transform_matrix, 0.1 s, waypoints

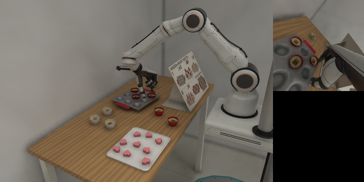R 611 -55 952, -22 1 -97, -7 -100 1, 50, tips 21 18 177, 21 115 178, 9 62 101, -14 56 88, -31 56 78. Base. Camera -13 1084 1558, 48 -77 -42, -86 -51 -4
matrix: 0.973 -0.068 -0.222 0.611 -0.068 -0.998 0.006 -0.055 -0.222 0.009 -0.975 0.952; gripper: 0.050; thumb: 0.021 0.018 0.177; index: 0.021 0.115 0.178; middle: 0.009 0.062 0.101; ring: -0.014 0.056 0.088; little: -0.031 0.056 0.078
base: 0.000 0.000 0.000

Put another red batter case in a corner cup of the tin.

matrix: 0.964 -0.223 -0.142 0.586 -0.222 -0.975 0.028 0.001 -0.144 0.004 -0.990 0.957; gripper: 0.052; thumb: 0.021 0.016 0.177; index: 0.021 0.116 0.177; middle: 0.009 0.062 0.105; ring: -0.014 0.056 0.091; little: -0.030 0.056 0.080
base: 0.001 0.000 0.000
